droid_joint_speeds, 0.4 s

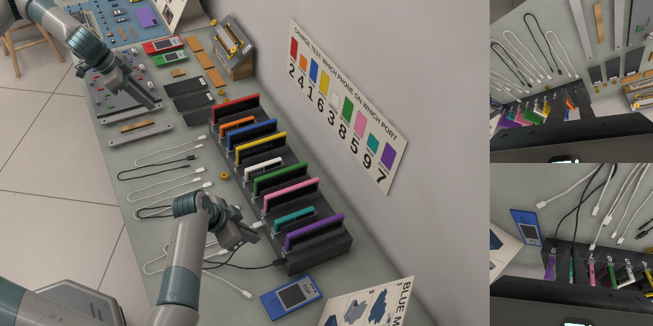R joints 68 45 -78 110 -137 76 -115, 705 -228 106, 57 2 -82, -3 100 0, 7. L joints 90 62 -91 131 -117 71 -121, 585 266 212, 51 -14 -85, 25 97 0, 24. Torso joints 741. Base. Camera 435 -801 1122, 26 60 -75, 92 -40 0

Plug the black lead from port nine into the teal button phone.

[0.03, -0.10, 0.00, -0.19, 0.02, -0.04, -0.05, 1.00, 0.00, 0.00, 0.00, 0.01, 0.00, 0.00, 0.00, 0.81, 0.000, 0.000, 0.000, 0.000]
